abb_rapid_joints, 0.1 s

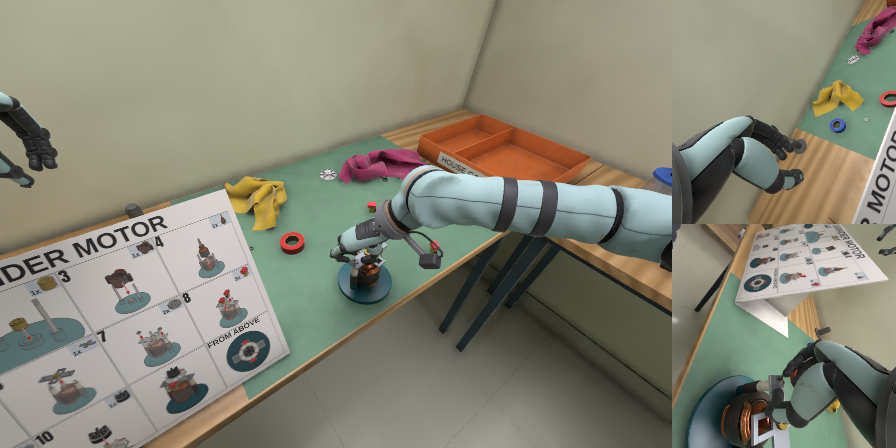R joints 84 62 -74 108 105 -52 -10, 506 -85 92, 19 -3 -98, 12 99 0, 10, tips 14 24 91, 14 55 92, 5 36 63. L joints 126 97 -88 116 118 -93 82, 484 307 327, 0 0 -100, -99 -12 0, 23, tips 13 -22 104, 20 -57 105, 5 -57 106. Torso joints 202. Base. Camera 175 -8 507, 72 -8 -69, -10 -100 2
T_ROB_R: MoveAbsJ [84.2,61.7,-73.8,108.4,105.3,-52.1,-10.2], vmax, fine, tool0;
T_ROB_R: g_MoveTo 9.7;
T_ROB_R: Set_thumb [14.2,23.5,90.7];
T_ROB_R: Set_index [14.4,55.5,91.5];
T_ROB_R: Set_middle [4.9,36.3,62.7];
T_ROB_L: MoveAbsJ [126.1,96.5,-88.2,116.2,118.0,-93.4,82.3], vmax, fine, tool0;
T_ROB_L: g_MoveTo 22.7;
T_ROB_L: Set_thumb [12.8,-21.7,104.1];
T_ROB_L: Set_index [20.1,-57.0,105.1];
T_ROB_L: Set_middle [4.9,-57.0,105.6];
Set_torso [201.9];
Set_base [0.0,0.0,0.0];

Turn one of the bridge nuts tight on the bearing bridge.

T_ROB_R: MoveAbsJ [86.9,62.6,-77.6,114.3,86.3,-51.9,21.3], vmax, fine, tool0;
T_ROB_R: g_MoveTo 10.0;
T_ROB_R: Set_thumb [14.3,22.8,90.2];
T_ROB_R: Set_index [14.1,55.3,92.1];
T_ROB_R: Set_middle [4.8,36.7,63.0];
T_ROB_L: g_MoveTo 22.6;
T_ROB_L: Set_index [20.0,-56.9,105.0];
T_ROB_L: Set_middle [4.9,-57.1,105.5];
Set_base [0.0,0.1,0.0];
